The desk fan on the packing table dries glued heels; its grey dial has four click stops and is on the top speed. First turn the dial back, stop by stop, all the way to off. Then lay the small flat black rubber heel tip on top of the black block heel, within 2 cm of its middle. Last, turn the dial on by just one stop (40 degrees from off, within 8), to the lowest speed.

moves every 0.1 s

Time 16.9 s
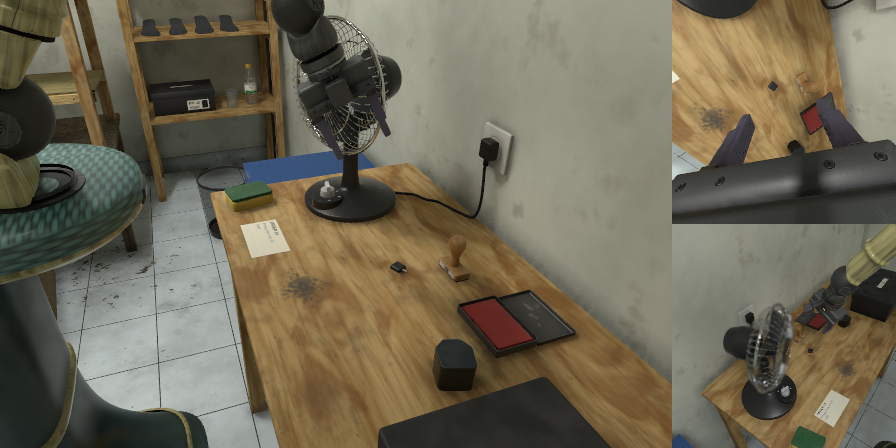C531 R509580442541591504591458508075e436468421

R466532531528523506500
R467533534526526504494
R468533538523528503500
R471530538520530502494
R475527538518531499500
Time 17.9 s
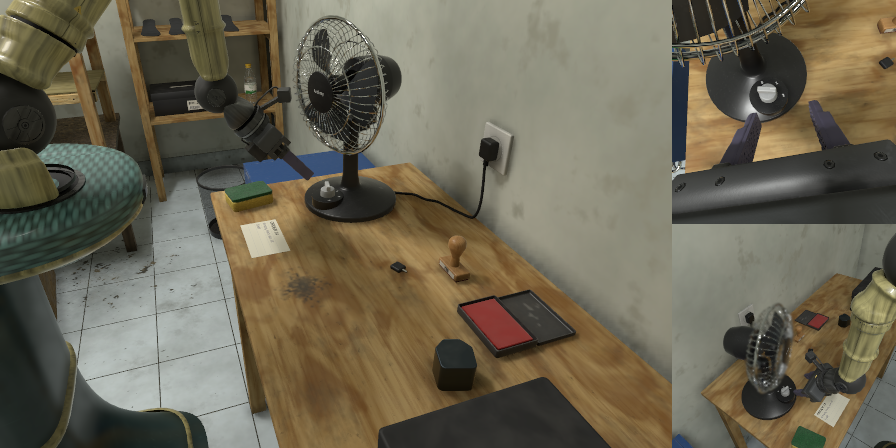C531 R483609480567573512531487406058e433489464

R498508516505530488500e467528546
R498506514505529489500e473527536
R497505514505527491500e486523524
R496505513506525495500
R496505511505519497500
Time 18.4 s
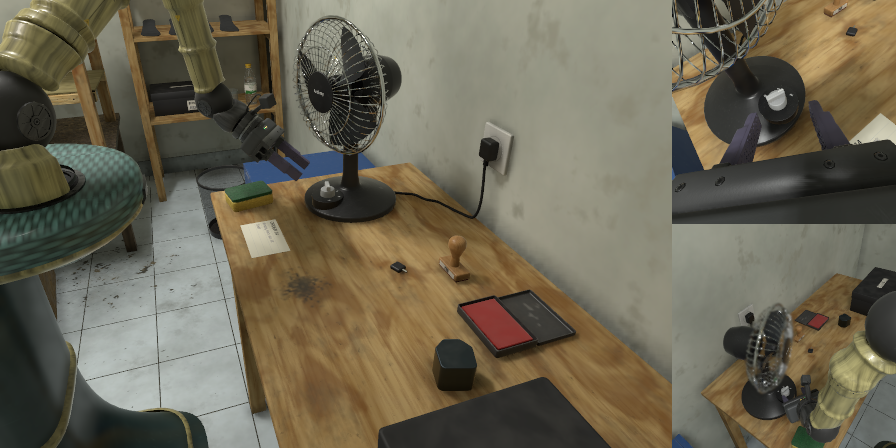C531 R481613488577560479477496403058e423502481

R496504509504513498500
R498502505503507499500
R500500502
hold
hold
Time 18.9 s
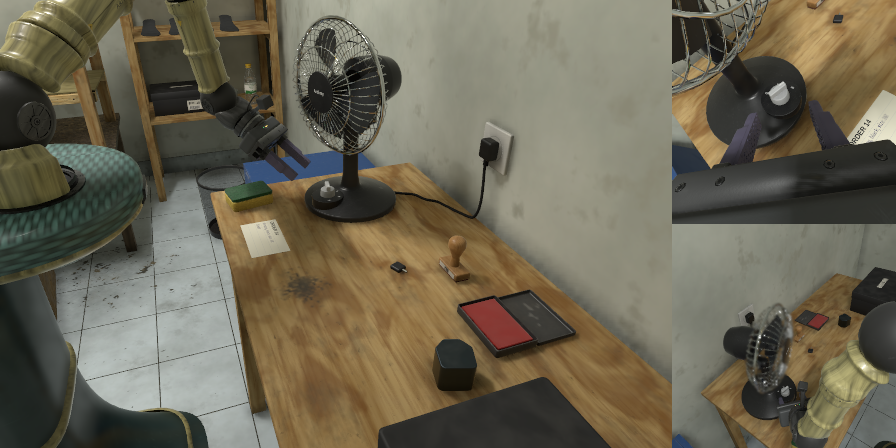C531 R480614491575560472465500406058e423505483

hold
hold
hold
hold
hold
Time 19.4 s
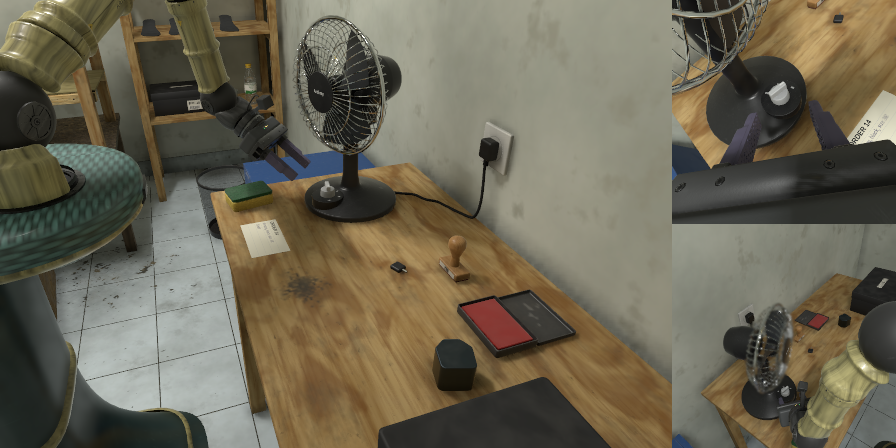C531 R480614491575560472465500406058e423505483

hold
hold
hold
hold
hold
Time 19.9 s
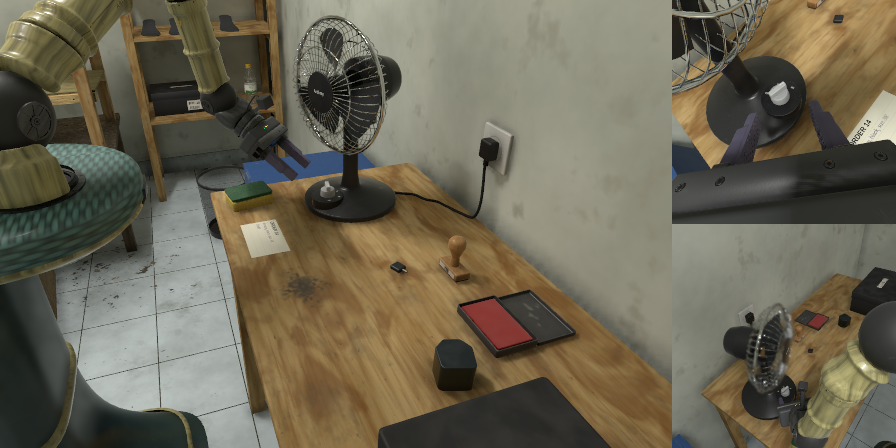C531 R480614491575560472465500406058e423505483

hold
hold
hold
hold
hold
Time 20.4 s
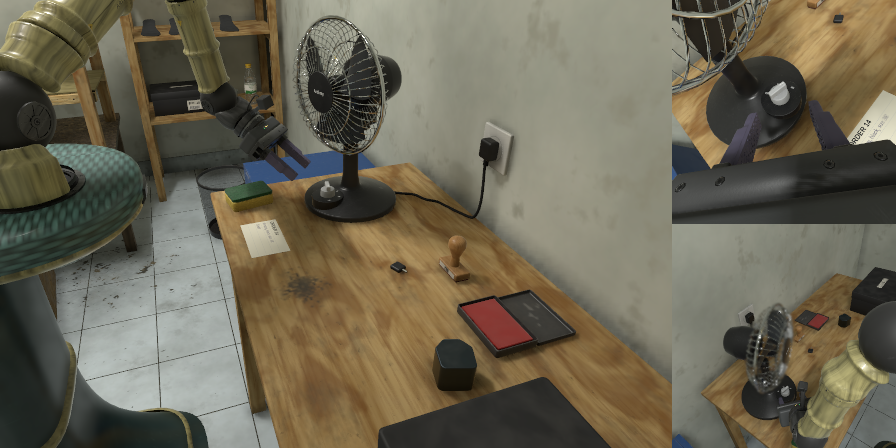C531 R480614491575560472465500406058e423505483

hold
hold
hold
hold
hold
